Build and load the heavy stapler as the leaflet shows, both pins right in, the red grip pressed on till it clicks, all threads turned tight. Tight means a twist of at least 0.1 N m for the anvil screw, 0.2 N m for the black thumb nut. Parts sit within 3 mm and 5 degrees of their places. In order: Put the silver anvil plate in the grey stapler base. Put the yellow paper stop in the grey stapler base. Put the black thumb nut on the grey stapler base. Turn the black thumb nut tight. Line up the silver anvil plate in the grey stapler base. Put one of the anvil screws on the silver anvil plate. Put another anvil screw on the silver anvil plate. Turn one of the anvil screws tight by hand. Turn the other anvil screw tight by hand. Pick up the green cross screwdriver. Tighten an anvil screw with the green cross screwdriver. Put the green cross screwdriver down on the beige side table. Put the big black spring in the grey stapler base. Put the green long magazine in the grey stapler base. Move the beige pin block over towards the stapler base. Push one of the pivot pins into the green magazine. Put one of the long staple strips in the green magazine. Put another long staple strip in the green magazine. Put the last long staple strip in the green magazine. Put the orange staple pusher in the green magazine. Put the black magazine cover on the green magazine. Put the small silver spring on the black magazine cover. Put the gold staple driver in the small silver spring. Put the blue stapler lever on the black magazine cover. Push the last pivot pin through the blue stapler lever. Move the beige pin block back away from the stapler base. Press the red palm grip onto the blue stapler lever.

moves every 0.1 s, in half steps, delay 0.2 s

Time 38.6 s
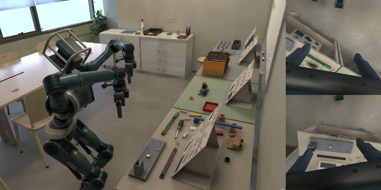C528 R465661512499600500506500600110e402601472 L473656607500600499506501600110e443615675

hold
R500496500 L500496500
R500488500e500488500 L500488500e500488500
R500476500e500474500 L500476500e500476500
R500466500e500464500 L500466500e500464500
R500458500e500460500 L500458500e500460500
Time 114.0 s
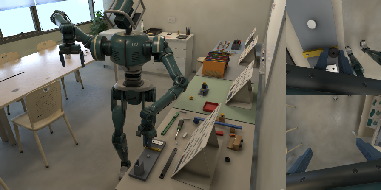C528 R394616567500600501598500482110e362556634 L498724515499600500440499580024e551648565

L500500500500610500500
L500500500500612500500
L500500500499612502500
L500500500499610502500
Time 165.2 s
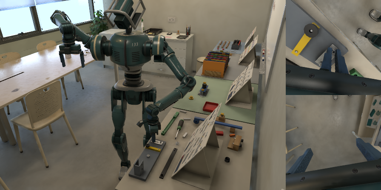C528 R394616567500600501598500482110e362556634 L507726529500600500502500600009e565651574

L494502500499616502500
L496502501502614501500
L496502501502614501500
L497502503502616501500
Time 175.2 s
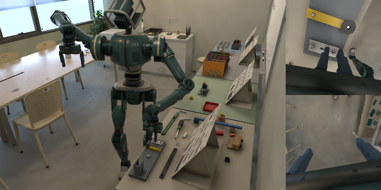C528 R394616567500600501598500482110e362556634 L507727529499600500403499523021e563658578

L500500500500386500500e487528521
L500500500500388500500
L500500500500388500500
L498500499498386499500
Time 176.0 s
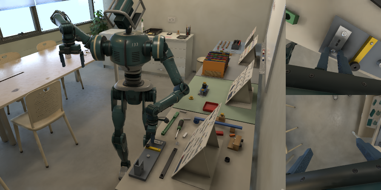C528 R394616567500600501598500482110e362556635 L507727529499600499494499400021e557669586

hold
hold
hold
L500500500500508500500
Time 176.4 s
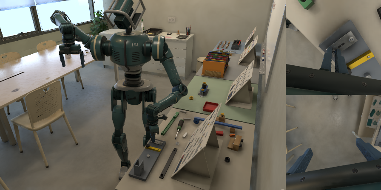C528 R394616567500600501598500482110e362556635 L507727529499600500523500403009e555671588

L500500500500548500500
L500500500500592500500
L501500498500610500500
L501500498500612500500
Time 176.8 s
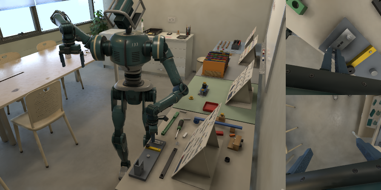C528 R394616567500600501598500482110e362556635 L507727530499600500498500400009e556670587

L501500498500614500500
L501500498498614499500
L501500498498614499500
L499500496500614500500
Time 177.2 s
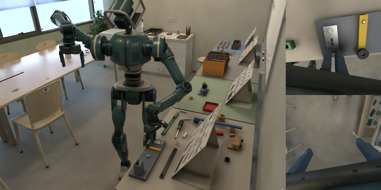C528 R394616567500600501598500482110e362556635 L507727530499600500422499437009e560664582

L499500496500614500500
L499500496498612499500
L499500497498612499500
L499500497500614500500
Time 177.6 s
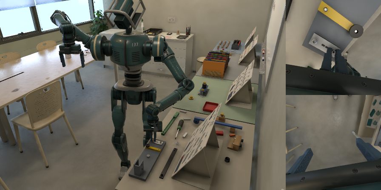C528 R394616567500600501598500482110e362556635 L507727530499600500402499518009e563659578

L497500497499614502500
L497500497499614502500
L497500497500614500500
L496500499500614500500
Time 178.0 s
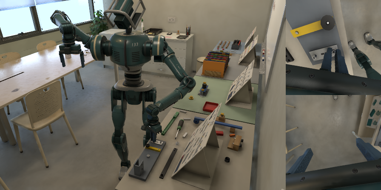C528 R394616567500600501598500482110e362556635 L507727530500600500450500587009e564654575

L496500499500614500500
L498500499502614501500
L497500501502614501500
L497500501502614501500
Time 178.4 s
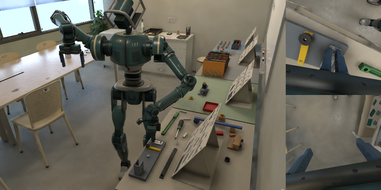C528 R394616567500600501598500482110e362556635 L507727529500600499534501594009e565650573

L497500501502614501500
L499500502502614501500
L499500502500614500500
L499500502500614500500
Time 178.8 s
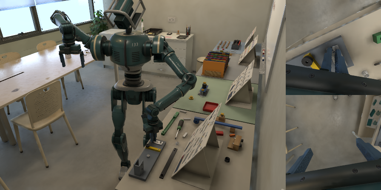C528 R394616567500600501598500482110e362556635 L507727529500600499589501545009e565646570

L501500503501614498500
L501500503501606498512
L501500503503566499500
L501500503501524498500
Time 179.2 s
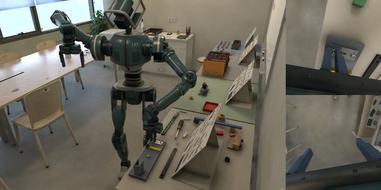C528 R394616567500600501598500482110e362556635 L506727529499600499592501460009e565643568

hold
L500500500500492500500
L500500500500450500500
L500500500500408500500
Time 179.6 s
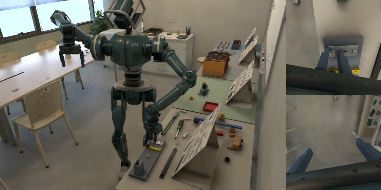C528 R394616567500600501598500482110e362556635 L507727529500600499576500435021e565642568

L500500500500390500500
L501500498500394500500
L501500498500434500500
hold
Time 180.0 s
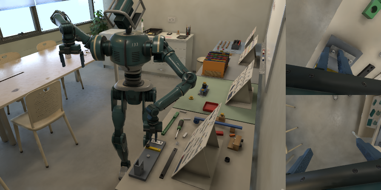C528 R394616567500600501598500482110e362556635 L507727529500600500599500487021e565644569

L500500500500496500500
hold
hold
L498500499500454500500
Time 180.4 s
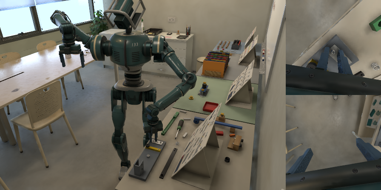C528 R394616567500600501598500482110e362556635 L507727529500600500599500517021e565645570

L498500499500404500500
L499502502498388499500
L500502500498386499500e501522515
L500500500499386502500
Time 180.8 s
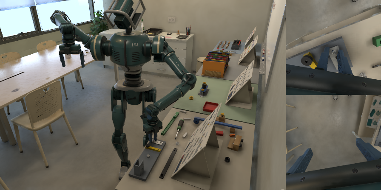C528 R394616567500600501598500482110e362556635 L506727529499600500587500550021e565646570

L500500500500386500500
L500500500500386500500
L500500500500386500500
L500500500498386499500
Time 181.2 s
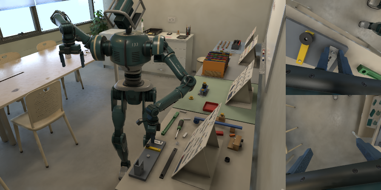C528 R394616567500600501598500482110e362556635 L506727529499600500507500600021e565651573

L500500500498388499500
L498500499500388500500
L498500499500386500500
L500500500500386500500
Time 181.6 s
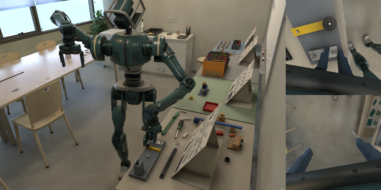C528 R394616567500600501598500482110e362556635 L507727529499600499436500577021e564655576

L500500500500386500500
L500500500498386499500
L499500502498386499500e489528522
L498500499500386500500
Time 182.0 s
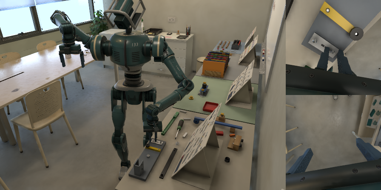C528 R394616567500600501598500482110e362556635 L506727529499600500400499490021e562659579

L498500499500386500500
L500500500500386500500
L500500500500388500500
L500500500500388500500
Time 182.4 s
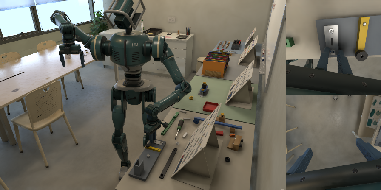C528 R394616567500600501598500482110e362556635 L506727529499600500443500418021e559665583

L500500500498394499479
L498500499498434499500
L500500500500478500500
hold
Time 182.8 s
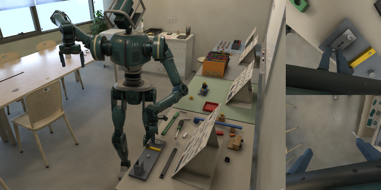C528 R394616567500600501598500482110e362556635 L506727529500600500519500402012e556670587

L500500500500508500500
L500500500500542500500
L500500500500578500500
L501500498500594500500
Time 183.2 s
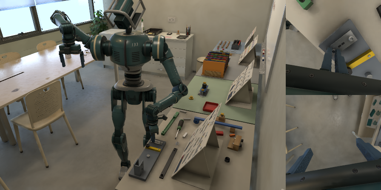C528 R394616567500600501598500482110e362556635 L506727529499600500517500401009e555670587

L501500498500598500500
L501500498500598500500
L501500498498598499500
L501500496498598499500
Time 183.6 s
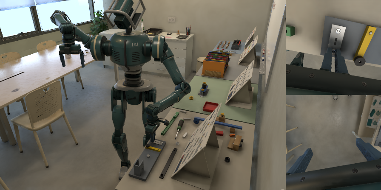C528 R394616567500600501598500482110e362556635 L506727530499600500448500415009e559666584

L499500496500598500500
L499502496500598500500
L499502496498598499500
L497502495497598501500
